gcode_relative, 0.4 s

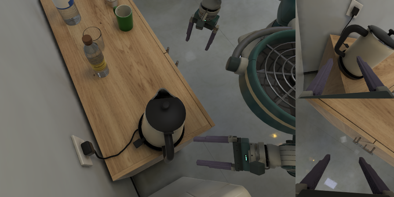R 350 -7 98, -1 10 -100, 96 -28 -4, 80. L 261 430 140, 87 16 -47, 41 -77 50, 66. Camera 388 533 726, 12 -35 -93, -95 -31 -1

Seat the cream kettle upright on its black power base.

M2
